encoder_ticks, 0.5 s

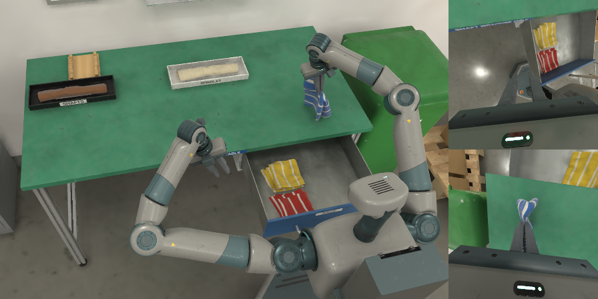R joints 126 8 -109 58 -69 106 -137, 697 -110 1020, 10 -28 -95, -1 96 -29, 3. L joints 120 75 -80 113 -48 103 48, 408 364 983, 0 -40 -92, -8 -91 40, 28. Torso joints 443. Base. Camera -380 604 2195, 58 -18 -80, -23 -97 5
3478,2133,813,2708,1258,3257,486,3,3418,2905,1134,3339,1498,3225,2590,28,443,0,0,2048

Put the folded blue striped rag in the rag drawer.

3597,2174,747,2980,1366,3219,645,3,3418,2961,1141,3292,1515,3266,2521,28,444,0,0,2048
